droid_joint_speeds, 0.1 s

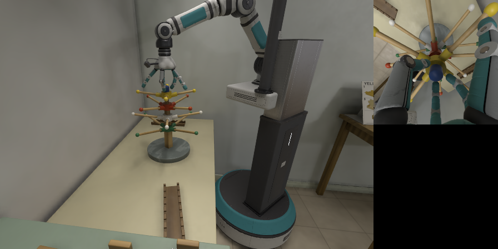R joints -72 30 83 0 67 120, 241 572 377, 0 -1 -100, 67 -74 0, 48, tips 0 -32 147, 108 -35 133, 19 25 146, -19 26 146, -107 -35 134. Torso joints 700. Base. Camera -561 1008 576, 75 -52 -41, -57 -82 0

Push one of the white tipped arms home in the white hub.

[0.01, -0.07, -0.06, 0.00, 0.14, -0.01, 0.70, 0.000, 0.000, 0.000, 0.000, 0.000, 0.000, 0.000, 0.000, 0.000, 0.000, 0.000, 0.000, 0.000, 0.000, 0.000, 0.000, 0.000, 0.000, 0.00]
